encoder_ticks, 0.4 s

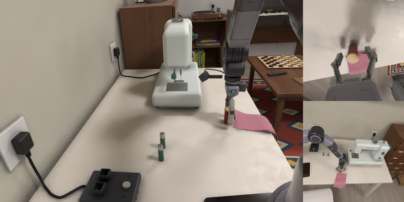R joints 0 67 82 0 32 -87, 513 2 784, -1 0 -100, 100 -4 -1, 63. Camera -118 137 1156, 88 15 -45, 14 -99 -7
2045,2806,2976,2044,2417,1057,63

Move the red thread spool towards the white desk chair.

2045,2806,2976,2044,2417,1057,19
